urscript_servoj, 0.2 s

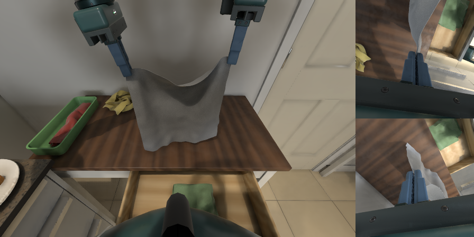R joints 127 29 -95 84 -57 105 -13, 438 -124 1172, -1 3 -100, -95 32 2, 2. L joints 121 37 -89 93 120 -97 -25, 436 121 1144, 4 -18 -98, -100 -7 -2, 2. Torso joints 345. Base. Head 0 42. Camera 113 0 1280, 74 0 -67, 0 -100 0
servoj([2.2136, 0.5089, -1.6561, 1.4699, -1.0020, 1.8332, -0.2261]) # right
rq_move(251) # right
servoj([2.1071, 0.6376, -1.5611, 1.6290, 2.0893, -1.6903, -0.4306]) # left
rq_move(251) # left
set_torso([0.345])
set_base([0.000, 0.000, 0.0000])
set_head([0.0002, 0.7317])

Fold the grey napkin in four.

servoj([2.2058, 0.5378, -1.6512, 1.5046, -1.0127, 1.8398, -0.3773]) # right
rq_move(248) # right
servoj([2.1397, 0.5802, -1.5723, 1.5824, 2.0918, -1.7689, -0.4528]) # left
rq_move(249) # left
